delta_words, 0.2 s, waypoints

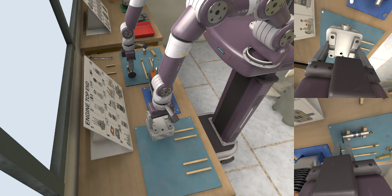R -108 685 861, 0 100 0, -22 0 98, 15. L 43 669 451, 0 100 -1, 95 1 31, 82. Base. Camera 787, -2 75 66, 100 2 0

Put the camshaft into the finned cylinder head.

R away 1 tipaway 0 L up 40 away 20 ccw 9 close 10 B501501500
